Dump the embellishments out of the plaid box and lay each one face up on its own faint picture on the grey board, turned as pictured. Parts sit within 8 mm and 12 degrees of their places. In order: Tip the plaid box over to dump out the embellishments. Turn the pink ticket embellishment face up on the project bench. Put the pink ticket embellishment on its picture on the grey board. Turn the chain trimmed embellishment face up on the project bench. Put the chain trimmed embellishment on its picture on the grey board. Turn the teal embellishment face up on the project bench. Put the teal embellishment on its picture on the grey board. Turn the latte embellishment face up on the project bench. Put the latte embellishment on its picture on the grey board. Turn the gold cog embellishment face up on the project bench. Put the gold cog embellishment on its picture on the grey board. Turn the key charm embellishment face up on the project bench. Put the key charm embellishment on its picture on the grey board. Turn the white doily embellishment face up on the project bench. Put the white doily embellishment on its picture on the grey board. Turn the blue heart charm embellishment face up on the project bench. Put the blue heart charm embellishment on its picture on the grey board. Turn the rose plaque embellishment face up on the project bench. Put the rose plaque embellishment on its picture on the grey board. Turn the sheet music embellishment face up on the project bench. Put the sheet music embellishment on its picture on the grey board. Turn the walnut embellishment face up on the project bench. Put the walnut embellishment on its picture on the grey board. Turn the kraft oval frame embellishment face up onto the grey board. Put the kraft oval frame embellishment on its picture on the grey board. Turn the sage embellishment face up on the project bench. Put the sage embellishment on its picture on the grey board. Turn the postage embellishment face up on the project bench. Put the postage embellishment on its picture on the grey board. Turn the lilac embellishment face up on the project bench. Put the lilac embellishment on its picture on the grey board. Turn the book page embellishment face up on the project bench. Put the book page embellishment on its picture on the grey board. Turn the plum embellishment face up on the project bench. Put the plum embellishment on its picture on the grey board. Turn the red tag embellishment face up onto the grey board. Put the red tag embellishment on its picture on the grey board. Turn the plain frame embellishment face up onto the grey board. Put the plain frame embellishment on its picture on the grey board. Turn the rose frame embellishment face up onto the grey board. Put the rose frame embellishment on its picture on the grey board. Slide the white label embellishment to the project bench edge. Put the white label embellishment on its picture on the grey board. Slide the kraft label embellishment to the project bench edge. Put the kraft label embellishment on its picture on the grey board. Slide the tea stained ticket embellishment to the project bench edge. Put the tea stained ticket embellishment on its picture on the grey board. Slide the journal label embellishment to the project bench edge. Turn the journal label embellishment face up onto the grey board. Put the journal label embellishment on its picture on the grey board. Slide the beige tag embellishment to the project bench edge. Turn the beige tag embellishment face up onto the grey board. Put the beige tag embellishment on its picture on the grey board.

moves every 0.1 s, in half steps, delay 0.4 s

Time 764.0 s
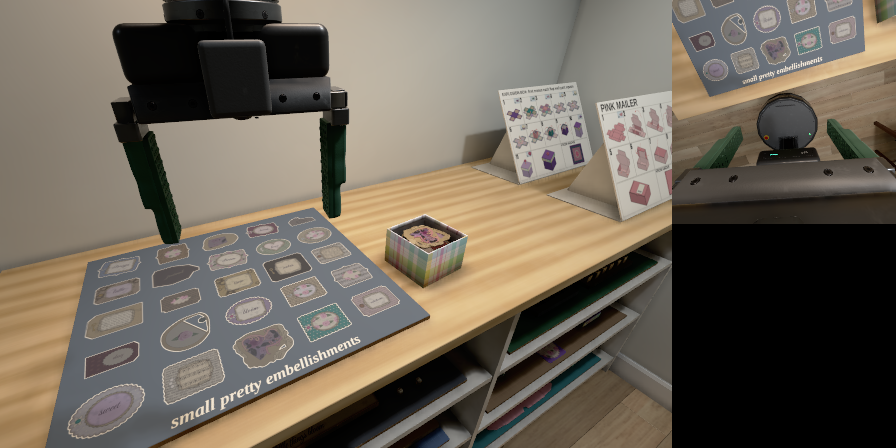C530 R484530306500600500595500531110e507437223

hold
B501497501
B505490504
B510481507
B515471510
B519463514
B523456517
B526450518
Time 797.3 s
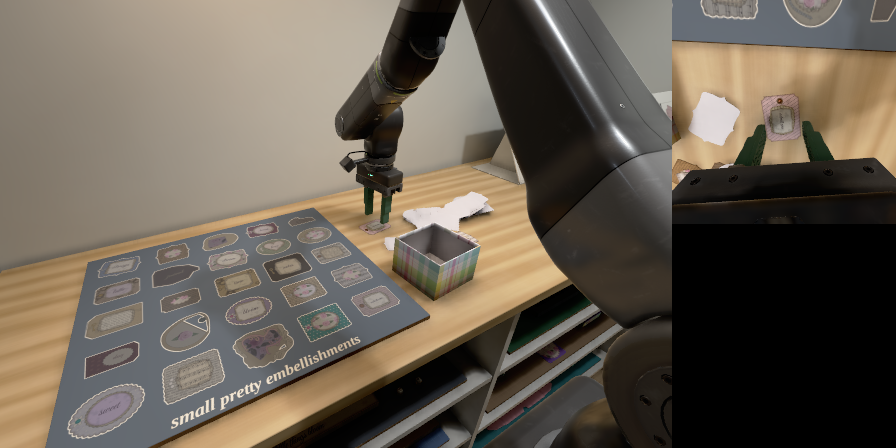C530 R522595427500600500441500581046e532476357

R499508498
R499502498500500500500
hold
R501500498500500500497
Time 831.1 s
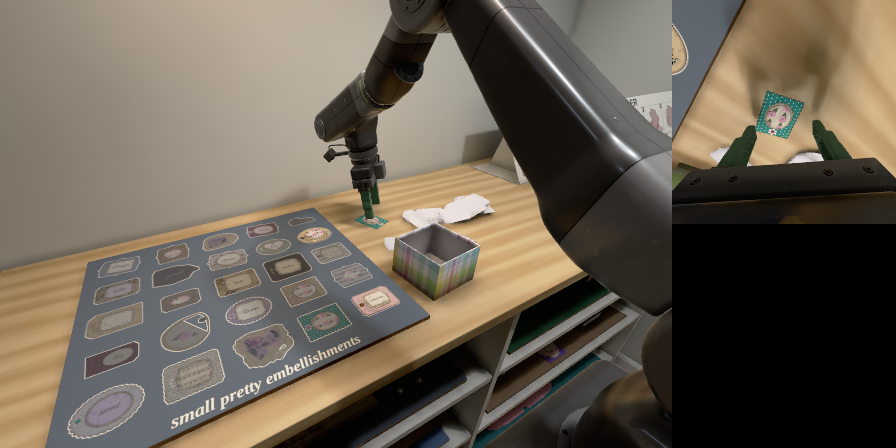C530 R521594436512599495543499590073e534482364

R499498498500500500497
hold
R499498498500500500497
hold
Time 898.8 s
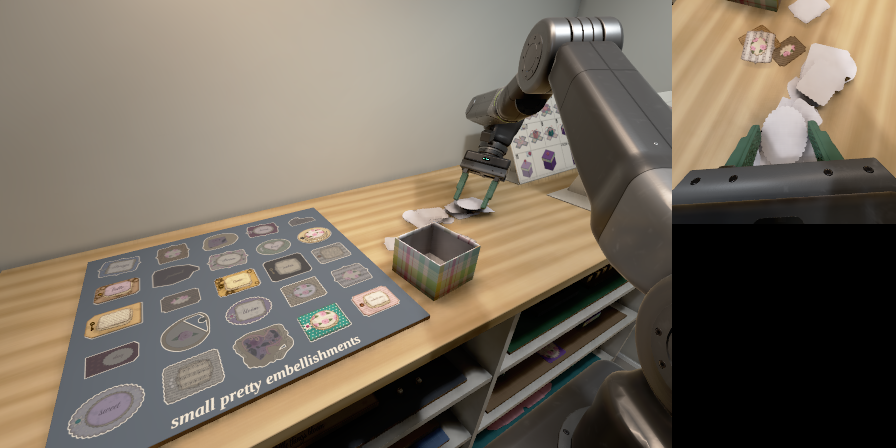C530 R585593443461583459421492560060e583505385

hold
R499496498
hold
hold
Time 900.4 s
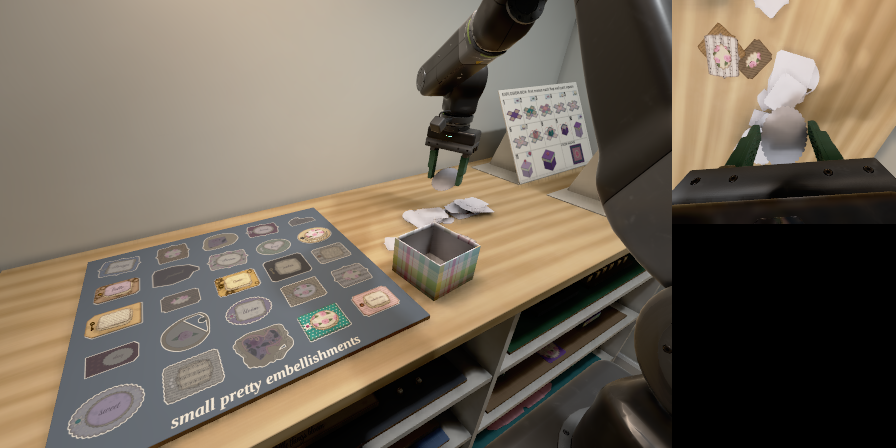C530 R562576441506599513422497563060e558465357

R435506497544504461500
R432508495547504459500
R431514498550502456500
R429522498550502456500
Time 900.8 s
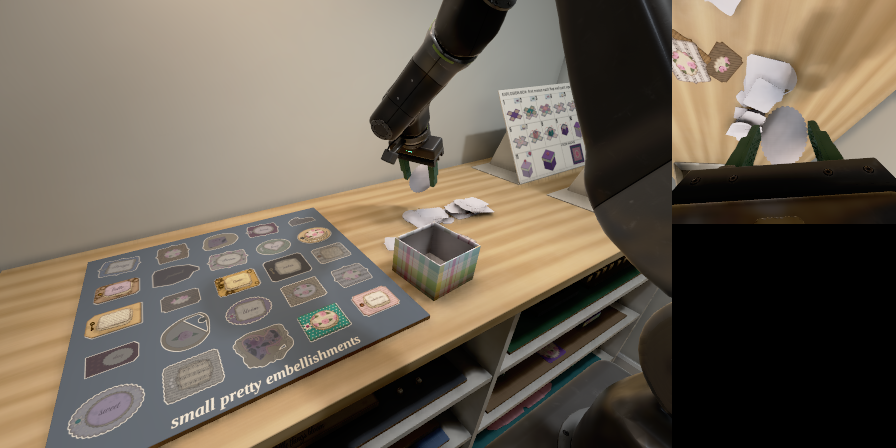C530 R549575440532586541423498564060e547463351

R439540498542502464500
R458562497532502473500
R477562498520502482500
R489542497509500494516
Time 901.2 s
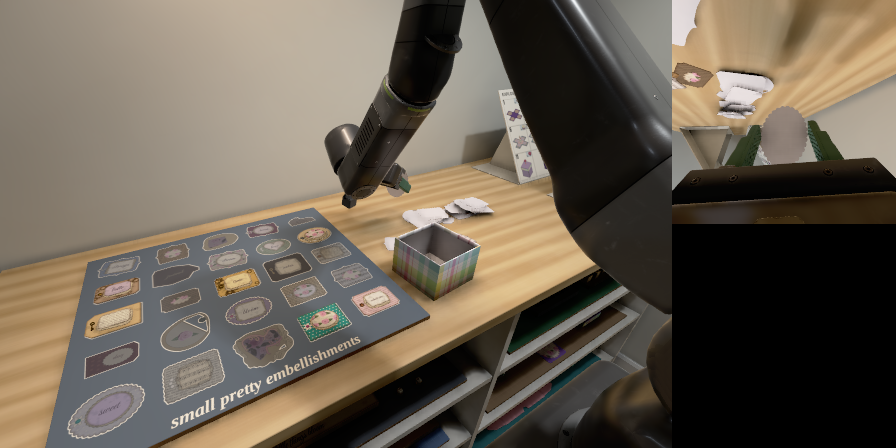C530 R531579439558547567424500566060e525478356

R498518494502500499500
R501506496
hold
hold
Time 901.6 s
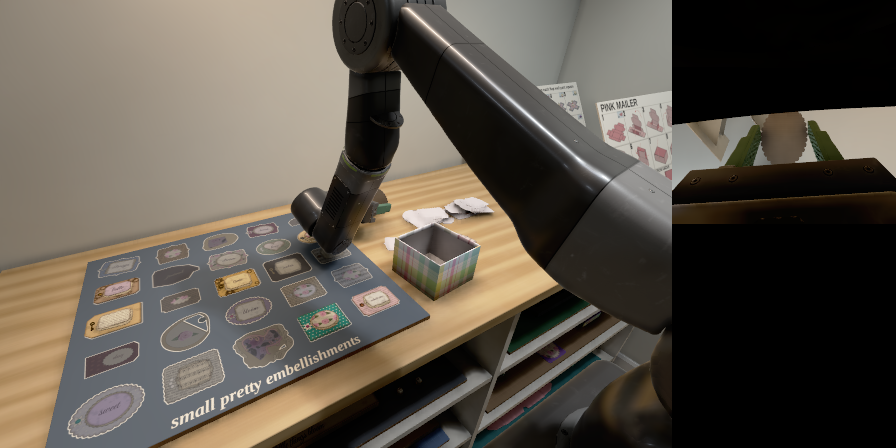C530 R524591439564528572425500566060e515494361

hold
hold
R502492499491500506500
R502484499480500518497
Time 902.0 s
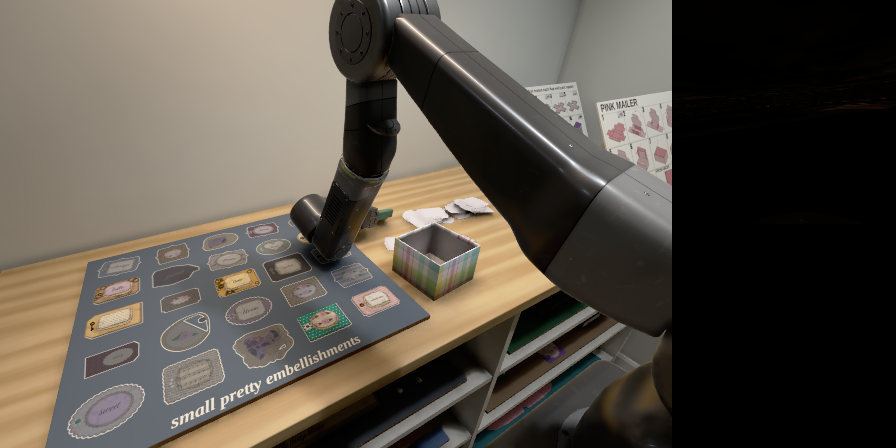C530 R524593438564527572425500566076e514497362

R501484496468500527496
R495492491458498536500
R493500488451496542500
R492504486449492543497
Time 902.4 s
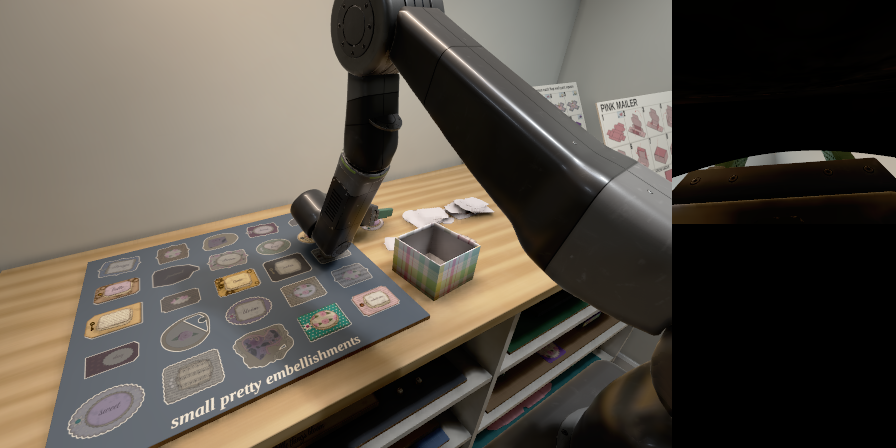C530 R524592438562533571425500566076e514495361

R491506488449488541500
R491508490448486539497
R491510488448484537500
R492510486448482537497
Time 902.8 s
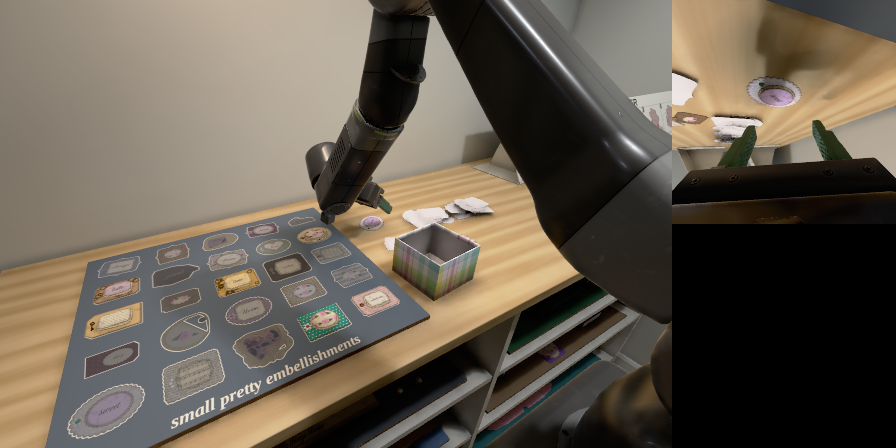C530 R523591436546570555423501564069e522480356

R493508488451482532500
R493508489457484526497
R494506491471488516500
R497500495487496506497
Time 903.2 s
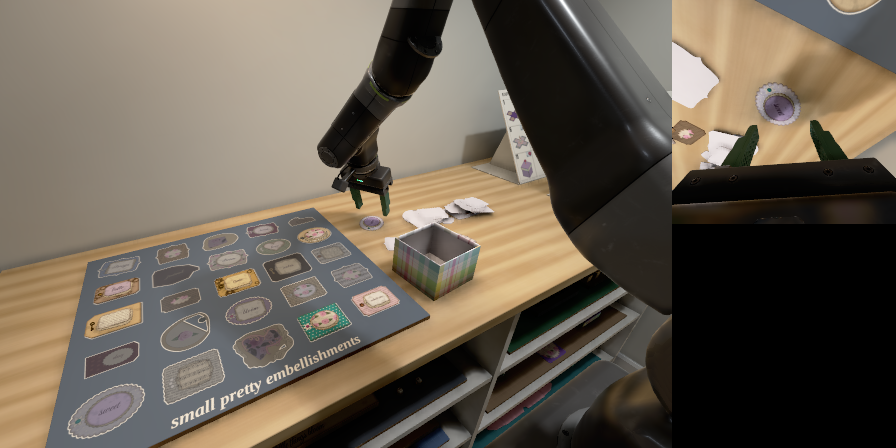C530 R521593434518595525416501555063e530474355

R500500494496500501500
R501500496500500500497
hold
R501498498500500500497
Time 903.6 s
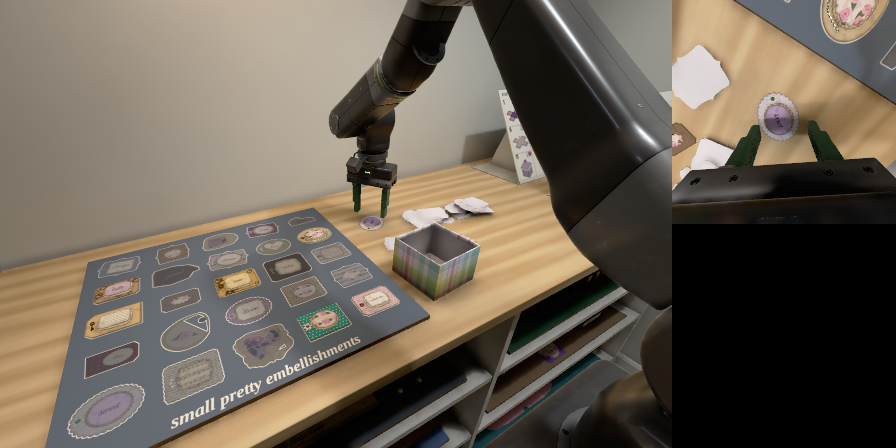C530 R519594433500600500411500546057e535478361

R503502497500494500500
R505508495500484500500
R504516493500480500500
R503520495500482500500
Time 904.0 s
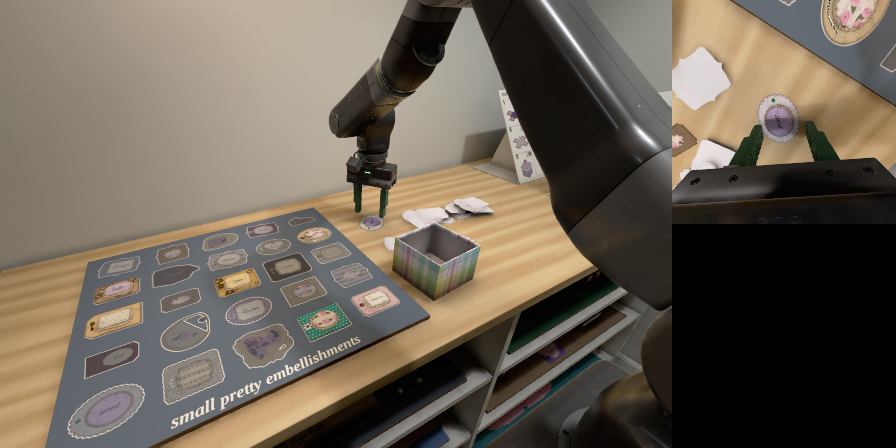C530 R519594433500600500411500546051e536478362

R501518498500488500500
R501512498
R501506498
hold
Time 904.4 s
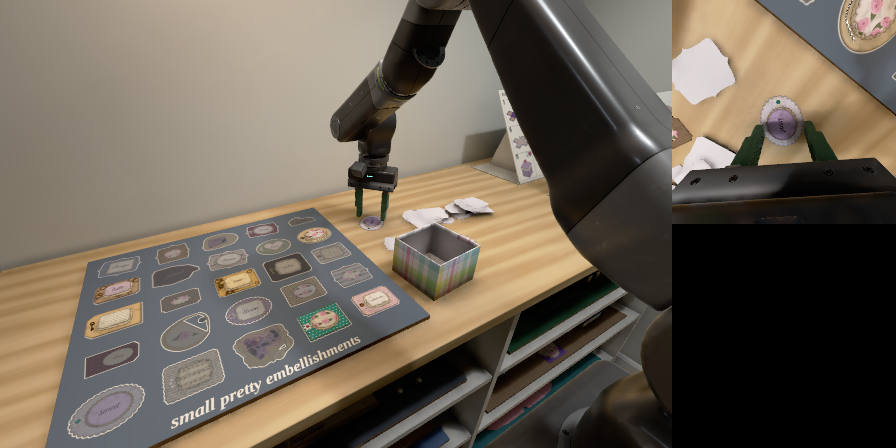C530 R520598432500600499406500534051e535480363

R499500498502500499497
hold
hold
R501498498500500500497
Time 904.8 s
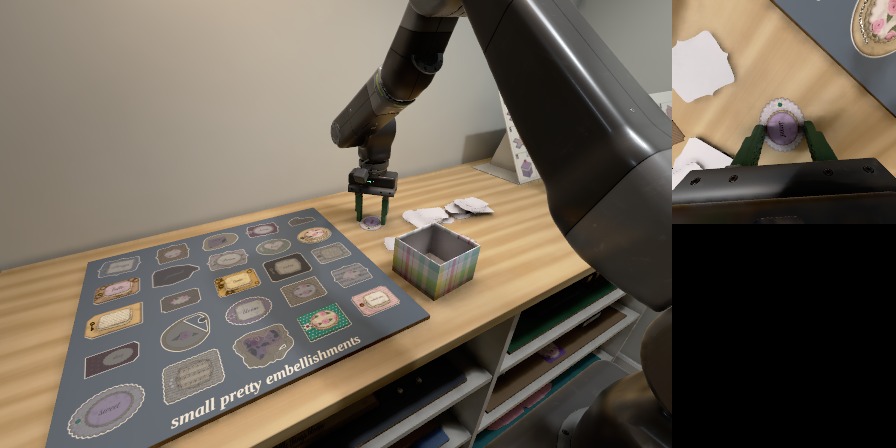C530 R520600432500600499405500532051e535481363

R501498498500500500497
hold
R500498500500500500497
hold
